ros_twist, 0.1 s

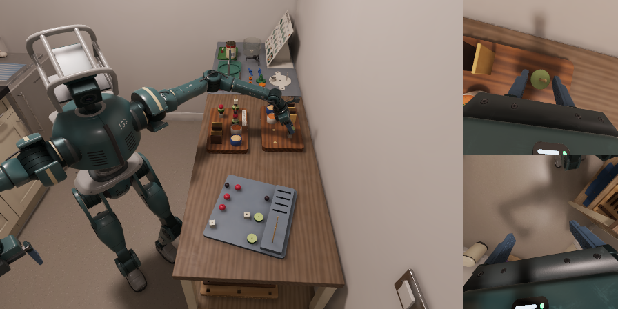R 333 -417 233, 0 0 -100, 0 100 0, 110. L 367 786 86, 36 34 -87, 69 -73 0, 49. Base. Camera 976 -233 1011, -51 50 -70, 70 72 0

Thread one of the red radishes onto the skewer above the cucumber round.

right_twist: {linear: {x: 0.000, y: 0.000, z: 0.000}, angular: {x: 0.00, y: 0.00, z: 0.00}}
right_gripper: {position: 0.110}
left_twist: {linear: {x: -0.002, y: -0.009, z: 0.008}, angular: {x: 0.00, y: 0.00, z: 0.00}}
left_gripper: {position: 0.049}
cmd_vel: {linear: {x: 0.000, y: 0.000}, angular: {z: 0.00}}
